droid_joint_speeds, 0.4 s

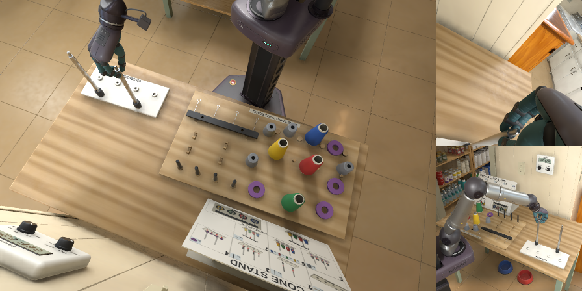R joints 47 31 34 93 -3 27 -24, 599 -156 236, -2 0 -100, 100 7 -2, 6, tips 14 36 124, 21 56 126, 4 57 126, -13 50 122, -28 52 109. Torso joints 755. Base. Camera 764 361 871, -27 -20 -94, -65 76 2

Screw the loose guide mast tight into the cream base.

[-1.39, -0.12, -1.43, 0.06, -0.63, 0.05, 2.04, 1.00, 0.000, 0.000, 0.000, 0.000, 0.000, 0.000, 0.000, 0.000, 0.000, 0.000, 0.000, 0.000, 0.000, 0.000, 0.000, 0.000, 0.000, 0.000, 0.000]
